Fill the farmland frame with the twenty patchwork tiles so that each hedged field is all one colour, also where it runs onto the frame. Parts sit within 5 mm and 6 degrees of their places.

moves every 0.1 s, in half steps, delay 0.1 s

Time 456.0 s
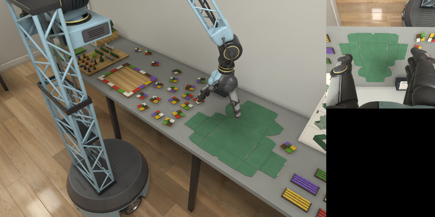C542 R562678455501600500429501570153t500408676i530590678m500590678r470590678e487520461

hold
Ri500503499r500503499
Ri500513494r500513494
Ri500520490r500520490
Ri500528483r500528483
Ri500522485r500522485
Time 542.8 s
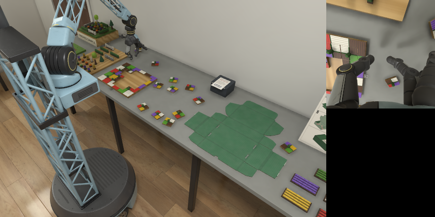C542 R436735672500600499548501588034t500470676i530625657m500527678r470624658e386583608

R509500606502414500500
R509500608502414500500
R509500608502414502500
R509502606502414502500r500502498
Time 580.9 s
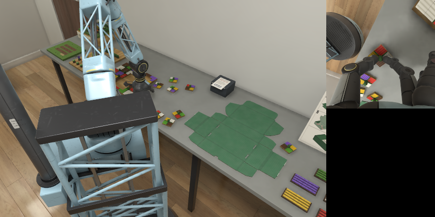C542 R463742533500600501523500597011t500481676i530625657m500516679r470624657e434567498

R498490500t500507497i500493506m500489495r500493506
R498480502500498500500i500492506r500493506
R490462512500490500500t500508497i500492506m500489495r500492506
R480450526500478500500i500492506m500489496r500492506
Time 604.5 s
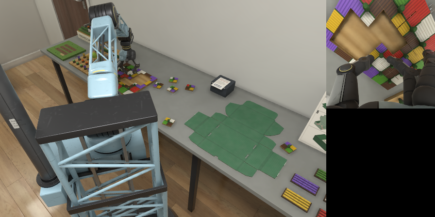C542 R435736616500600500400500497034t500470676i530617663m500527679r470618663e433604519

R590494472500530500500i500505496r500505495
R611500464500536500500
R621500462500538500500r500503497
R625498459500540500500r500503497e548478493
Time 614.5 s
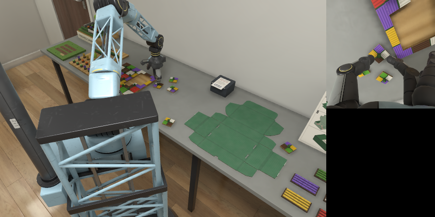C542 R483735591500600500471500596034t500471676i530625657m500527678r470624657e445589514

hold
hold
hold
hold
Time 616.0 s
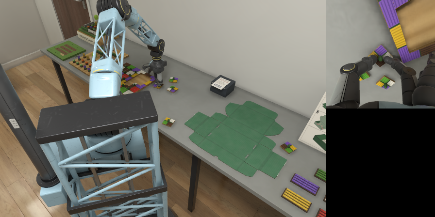C542 R485742590500600500469501595016t500479676i530625657m500518678r470624657e446594516

Rt500505500m500495500
Rt500499500m500495500
R500500500t500502499i500499501m500496498r500499501
R500496500t500505497i500494505m500492496r500495505
R500486500t500509497i500493506m500489495r500493506
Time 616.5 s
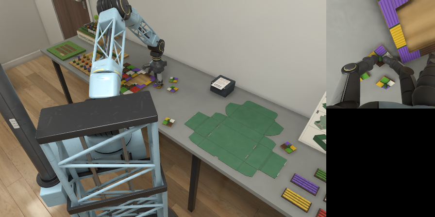C542 R485742590500600500469500595011t500481676i530624657m500515678r470624657e446594516

R496474501500504500500i500493506r500493506
R486458501500516500500i500492506r500492506
R470448503500530500500i500492506r500492506
R448460507500552500500i500492506r500492506
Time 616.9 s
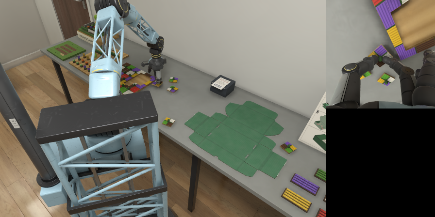C542 R483736590500600500476500597009t500482676i530615665m500514678r470615665e445591514

R432482508500570500500i500492505r500492505e422504494
R423496510500580500500i500492505r500493504
R421498510500582498500i500493504
R421500510500582498500i500493504r500494503
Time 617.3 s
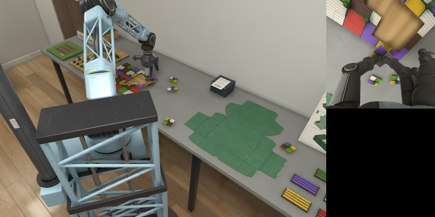C542 R469732592500600500526500597009t500482676i530605671m500514678r470605671e430590512

R421502510500582500500i500494503r500494503
R421500510500582500500r500494503e421526490
R422498508500582500500i500497501r500495502e421528488
R423500510500582500500i500496501r500495502e425530487
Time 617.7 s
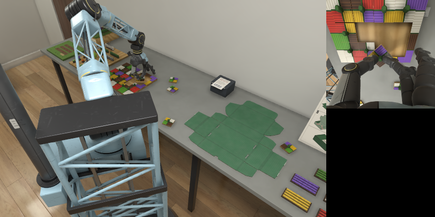C542 R453732594500600500575500566009t500482676i530599675m500514678r470599674e414594511

R424504510500580500500
R432508508500572500500
R448516507500554500500
R468520504500536500500
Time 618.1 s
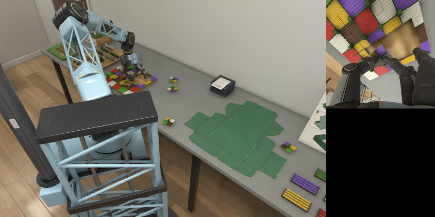C542 R438733596500600500599500517009t500482676i530595676m500514678r470595676e399600508

R486516502500518500500
R494508501
R498502500
hold
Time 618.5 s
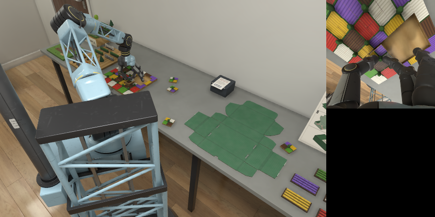C542 R435736596500600500600500505009t500482676i530595676m500514678r470595676e396604508

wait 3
R502506500
R502512500
R502516500
R500516500
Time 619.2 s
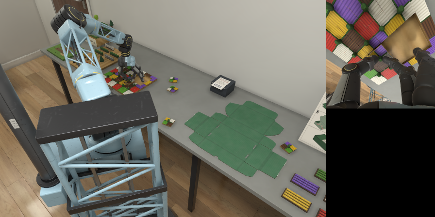C542 R435737596500600500600500506009t500482676i530595676m500514678r470595676e396605508

R500516500
R500514500
R499510496
R497506494
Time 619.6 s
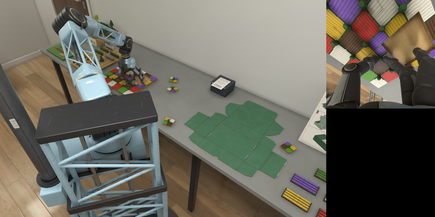C542 R435740596500600500600500506009t500482676i530595676m500514678r470595676e397606509

R497502494
hold
hold
Rt500505498i500499501m500492497
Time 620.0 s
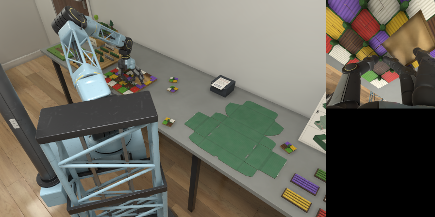C542 R435741595500600500600500506009t500482676i530595676m500515678r470595676e396606509

R498500498t500502499i500500501m500497499
Rt500499500i500500499m500501500
Ri500500499
R500498500t500499500
R500494500t500498500i500501500m500500499
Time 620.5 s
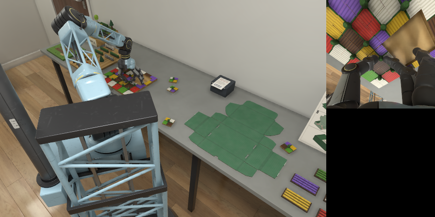C542 R434741595500600500600500506012t500482676i530595675m500517678r470595676e396606509

R500486500t500496500i500502499m500503500r500502499
R502480500t500493500i500510495m500507500r500511494
R502480500t500490500i500519490m500510500r500517491
R504484497t500492500i500517490r500517490e495492495
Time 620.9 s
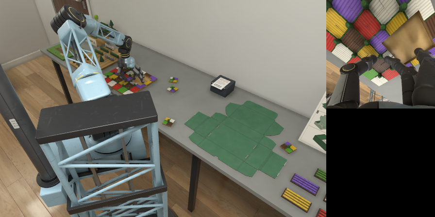C542 R435738595500600500600500506021t500477676i530601673m500521678r470601673e396605508

R511484484500498500500i500517489r500515490e494486491
R523484467i500512491r500513490
R542488442500496500500r500510492
R558496418500496500500i500503497r500506495
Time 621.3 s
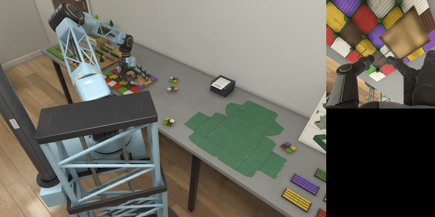C542 R438735591500600500600500507034t500471676i530622659m500527678r470620661e396601507

R571500400500494500500i500504497
R576498393500494500500e530442484
R580498390498494500500i500503497r500501499
R577500388498494498500
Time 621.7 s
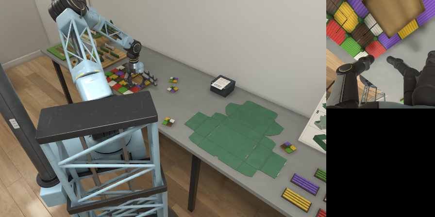C542 R453735570500600501599500511034t500470676i530624657m500527678r470624658e401589503

R580500390498492498500
R580498390498492500500e559452489
R580500390498494500500e563456491
R579500388498494500500e570458492
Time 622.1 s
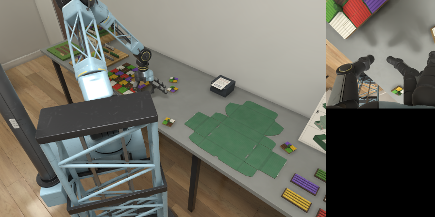C542 R469735547500600500599500516034t500470676i530625657m500527678r470624657e413577500

R577498388500494500500e577458490
R578498390500494500500e585462489
R580500390498494500500
R578500390498494500500
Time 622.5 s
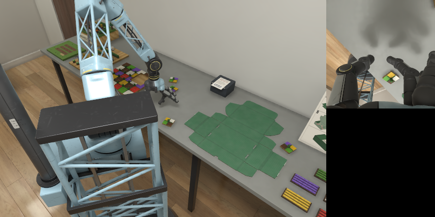C542 R485735524500600501598500521034t500470676i530625657m500527678r470625657e429568498

R575500397498494500500
R567500407498494498500
R550502428498496498500e563488489
R532502454500498500500e541494493
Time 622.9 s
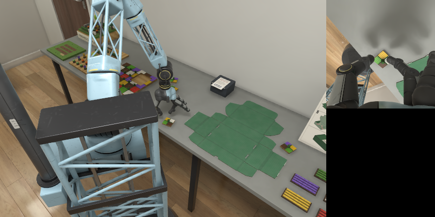C542 R499735506500600500597500525034t500470676i530625657m500527678r470625657e450562494

R516502477500498500500e520500498
Re504502501
hold
R500500500
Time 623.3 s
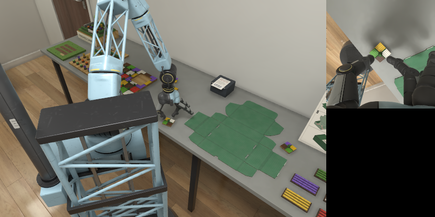C542 R504735499500600500596500526034t500470676i530625657m500527678r470625657e456561493

hold
hold
hold
R500510500t500501500m500499500
R500522498500498500500t500505500m500496500
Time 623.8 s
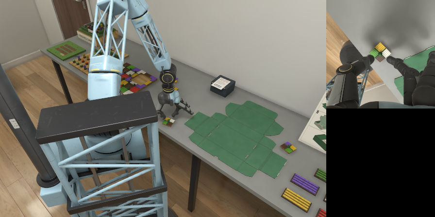C542 R504735499500600500596500526034t500470676i530625657m500527678r470625657e456561493

R500530498500496500500
R500530498t500505500m500496500
R498524498500498500500t500505500m500496500
R500516500t500504500m500496500
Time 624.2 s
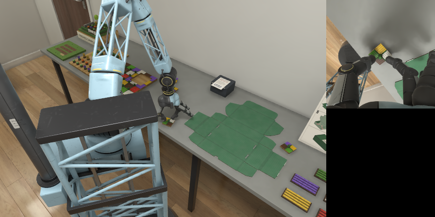C542 R504740499500600500596500528027t500474676i530625657m500524678r470625657e461564496

R500508502t500504500m500496500
R500502500t500504500m500496500
Rt500504500m500496500
Rt500504500m500496500
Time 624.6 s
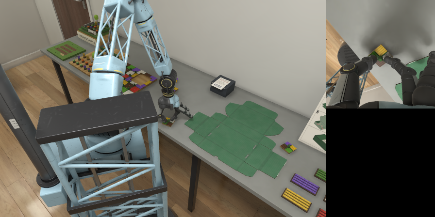C542 R503743499500600500596500528018t500478676i530625657m500520678r470625657e462566497

R500500500t500504500m500495500
R500496500t500504500m500495500
R500490500t500501500i500499501m500497499r500499501
R498480502t500504498i500495504m500493497r500495504
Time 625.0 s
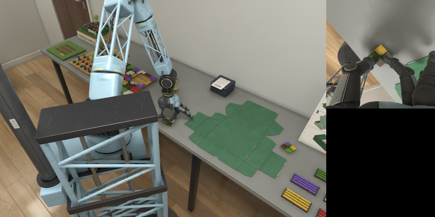C542 R503742499500600500596500528011t500482676i530625657m500516679r470625657e462565497

R493468516500494500500t500507497i500493506m500489495r500493506
R486460533500488500500i500492506r500492506
R475470563500480500500t500508497i500492506m500488495r500492506
R463486588500472500500i500492506r500492506
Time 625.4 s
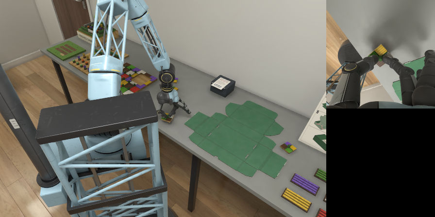C542 R501736504500600500594500534009t500482676i530617663m500515678r470617663e456562494

R454498608498464500500i500492505m500489496r500492505e423526524
R450500619500462500500i500492505r500492505e423532526
R449500621500460500500i500492505r500492505
R449500621500460500500i500492505r500492505
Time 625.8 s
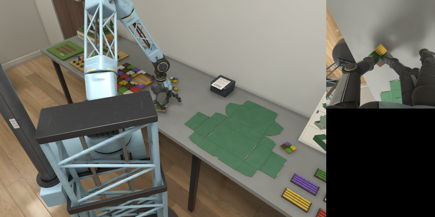C542 R493735523500600499585501553009t500482676i530608669m500515678r470608669e441566498

R451500621502460500500i500492505r500492505
R449500623502462500500i500492504r500491504e461538521
R449500623502462500500e463542523
R449502621502460500500e470544526
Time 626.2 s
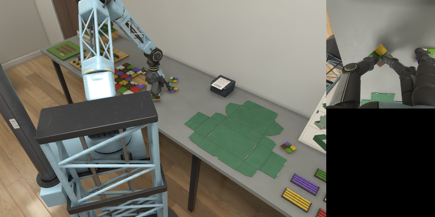C542 R481735552500600499563501577009t500482676i530598675m500515678r470597675e430574503

R449500621502460502500i500498501r500499501e478544526
R451500621502460502500
R449502621502462502500
R449502621502462500500
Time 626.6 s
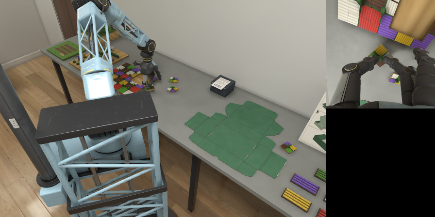C542 R471735577500600499539501592009t500482676i530595676m500515678r470595676e425584508

R451500621502460500500e495562531
R451500621502460502500e502568532
R453502614502464502500
R459502601502468502500
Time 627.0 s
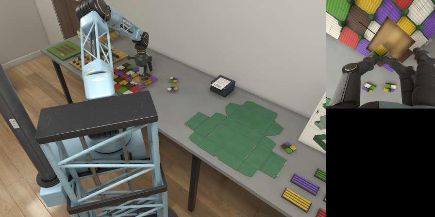C542 R460735602500600499511501599009t500482676i530595676m500515678r470595676e424597515

R469504575502476502500
R480506548502484502500
R492506524
R497504509502498500500
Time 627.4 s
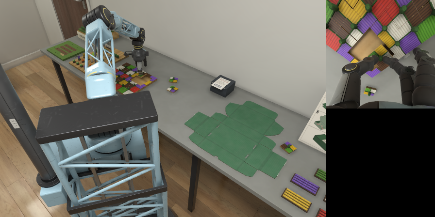C542 R454736616500600499495501600009t500482676i530595676m500515678r470595676e426609520

hold
R500500500
hold
hold
